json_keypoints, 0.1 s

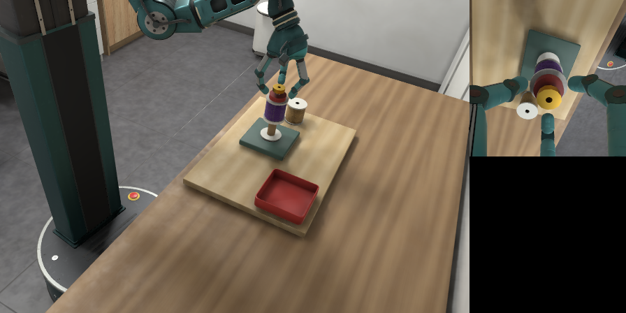R 475 221 997, 0 0 -100, -99 12 0, 58, tips 0 -37 152, 32 19 152, -33 19 152. Base. Camera 845 -594 1520, -38 65 -65, 82 57 9
{"arm": {"points": [474.6, 220.7, 1117.1, 513.3, 216.7, 997.0, 435.8, 225.8, 997.1], "thumb": [0.0, -36.7, 152.5], "index": [32.3, 18.7, 152.1], "middle": [-32.8, 18.9, 152.4]}, "base": [0.0, 0.0, 0.000]}

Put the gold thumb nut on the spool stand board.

{"arm": {"points": [473.2, 222.5, 1116.6, 498.4, 209.4, 996.6, 447.8, 236.6, 996.7], "thumb": [0.0, -24.9, 152.5], "index": [22.5, 12.8, 152.2], "middle": [-22.9, 13.0, 152.4]}}
